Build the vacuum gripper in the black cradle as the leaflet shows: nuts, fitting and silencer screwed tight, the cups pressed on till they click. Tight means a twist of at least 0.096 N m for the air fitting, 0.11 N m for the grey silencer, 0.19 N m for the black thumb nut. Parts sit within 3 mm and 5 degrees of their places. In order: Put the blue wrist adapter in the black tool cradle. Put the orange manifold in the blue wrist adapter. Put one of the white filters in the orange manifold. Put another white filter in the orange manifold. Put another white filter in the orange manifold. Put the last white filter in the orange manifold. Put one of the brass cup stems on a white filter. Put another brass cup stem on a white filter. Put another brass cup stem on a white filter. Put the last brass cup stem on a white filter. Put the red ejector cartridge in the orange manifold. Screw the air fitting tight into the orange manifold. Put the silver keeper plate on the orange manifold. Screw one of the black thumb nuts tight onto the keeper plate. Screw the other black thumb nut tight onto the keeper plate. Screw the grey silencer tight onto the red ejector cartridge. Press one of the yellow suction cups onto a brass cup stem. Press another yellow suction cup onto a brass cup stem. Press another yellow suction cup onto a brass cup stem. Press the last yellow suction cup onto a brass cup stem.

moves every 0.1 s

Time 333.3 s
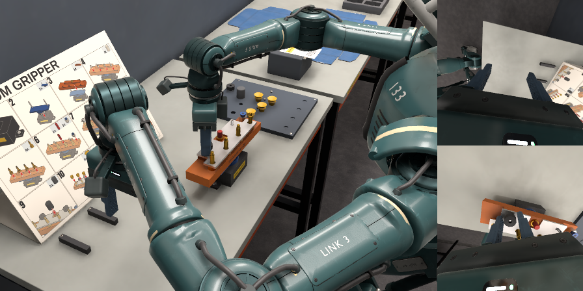C537 R490651452501600500490500599031e547603499 L464635379499600499412500548076e502602318

R500500500500459500500
R500500500500482500500
hold
R500500501500502500500
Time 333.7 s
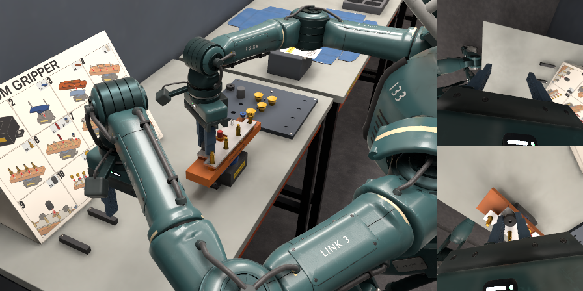C537 R491651452501600499454501589024e547603499 L464635379499600499412500548076e502602318

R500500501501520500494
R500500501501544500500e499503500
R500500501501558500500
R500500500501561500500
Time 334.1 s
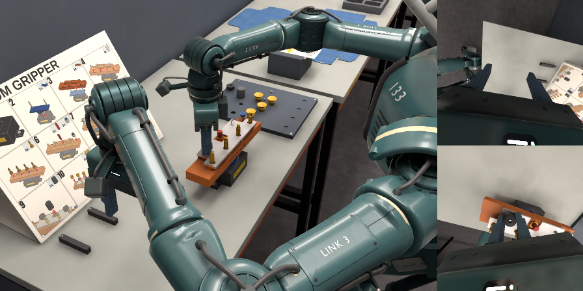C537 R490651452500600500505500600024e547604499 L464635379499600499412500548076e502602318

R500500500501561500500
R500500500500561500500
R500500500500562500500
R500500499501562500500
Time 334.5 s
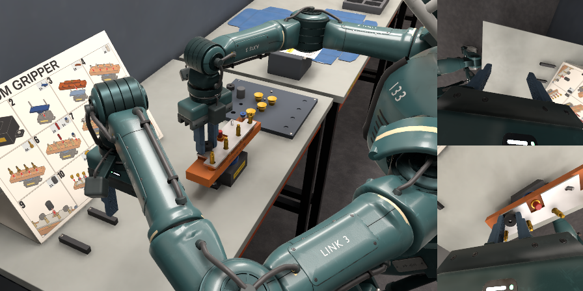C537 R491651452500600500580500560024e548604499 L464635379499600499412500548076e502602318

R500500499501561500500
R499500499500561500500
R499500499500562500500
R499500499500562500500
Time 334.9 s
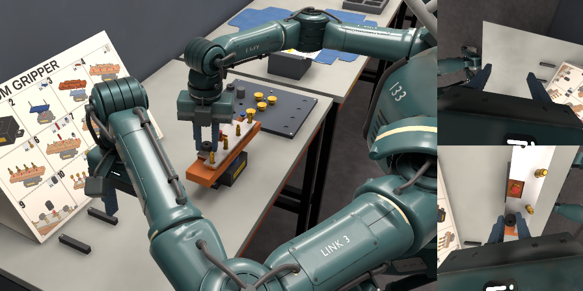C537 R491651452500600500597500475024e548604499 L464635379499600499412500548076e502602318

R499500499500561500500e500506499
R499500499500561500500
R498500499500562500500
R498500499500562500500
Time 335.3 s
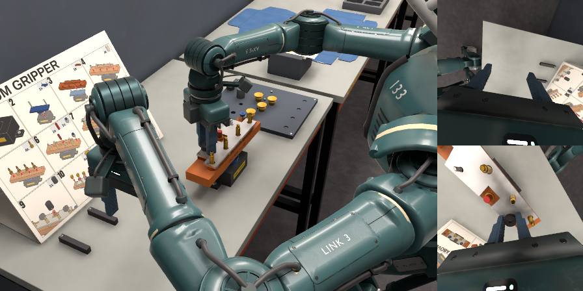C537 R491651452501600500542500409024e547606499 L464635379499600499412499548076e502601318

R498500500500562500500
R498500500500561500500
R498500500501561501500
R498500500501562501500
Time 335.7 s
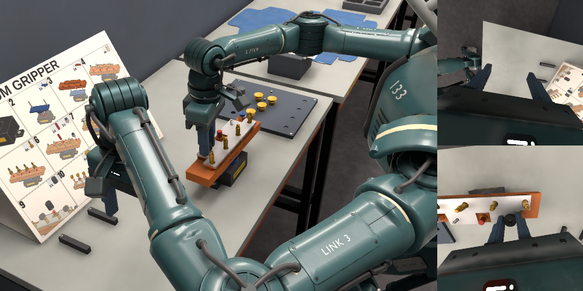C537 R491651452501600500457500410024e547606499 L464635379499600499412500548076e502601318

R498500501500562500500
R498500501500562500500
R498500501501562500500
R499500501501562500500
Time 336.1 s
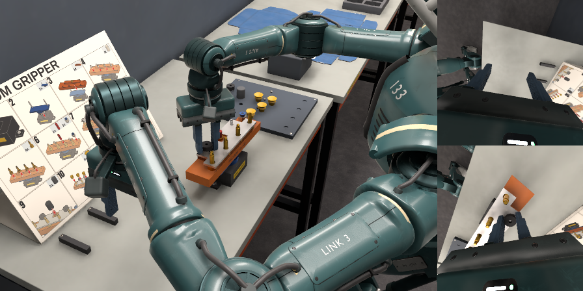C537 R491651451501600500403501477024e547607498 L464635379499600499412500548076e502601318

R499500501501562500500
R499500501501560500500
R499500501500541500500
R499500501500518500500
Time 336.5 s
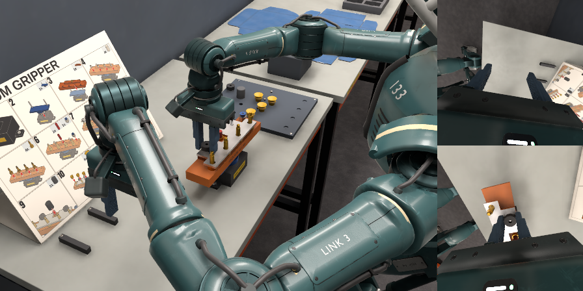C537 R491651451500600500415500552024e547608498 L464635379499600499412500548076e502601318

hold
hold
R500500501500500500515
R500500501500500500506
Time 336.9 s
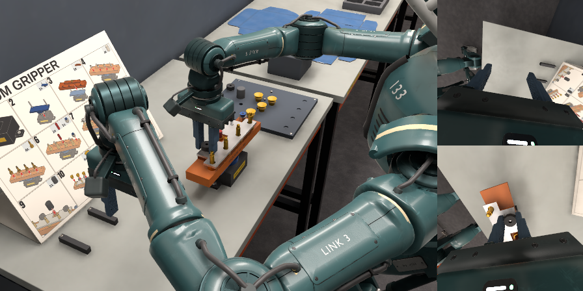C537 R491651451500600500417500556024e547608498 L464635379499600499412500548076e502601318

hold
hold
R500500500500498500500
R500500500500480500500
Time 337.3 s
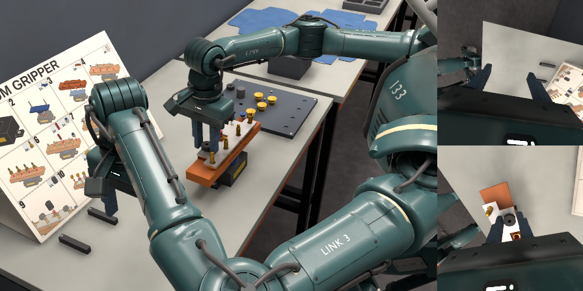C537 R491651452500600500416500555030e547608499 L464635379499600499412500548076e502601318

R500500500500456500500
R500500500500442500500
R500500500500439500500
R500500500500439500500
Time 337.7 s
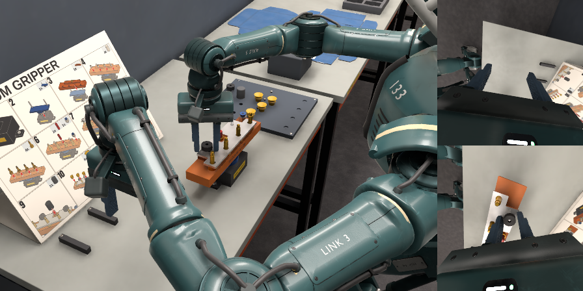C537 R491651452500600500401500485030e547607499 L464635379499600499412500548076e502601318

R500500500499439500500
R500500500499439500500
R500500500500439500500
R500500500500438500500
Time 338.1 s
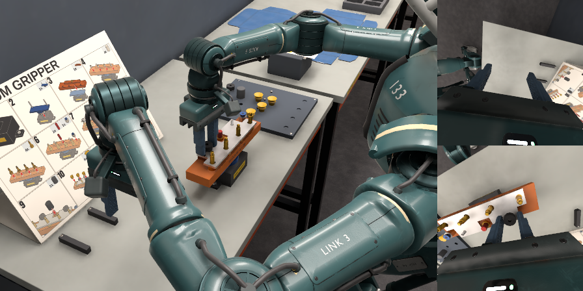C537 R491651452500600500448500414030e547606499 L464635379499600499412500548076e502601318

R500500500500438500500
R500500500499439500500
R500499500499439500500
R500499500499439500500
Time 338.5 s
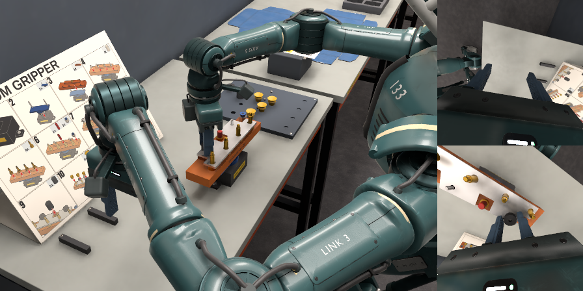C537 R491651452501600500534500406030e547605499 L464635379499600499412500548076e502601318

R500500500500439501500e500503500
R500501500500439501500
R500500500500438500500
R500499500500438500500
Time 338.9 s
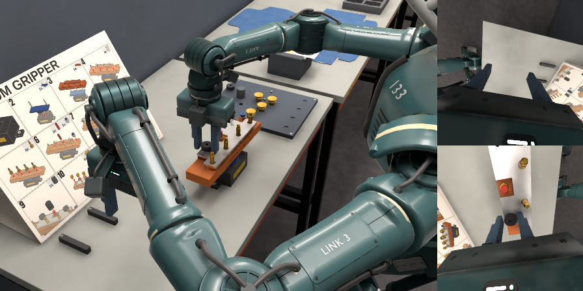C537 R491651452500600500594500467030e547605499 L464635379499600499412500548076e502601318

R500500500499439500500
R500500500499439500500
R500500500500439500500
R500500500500439500500
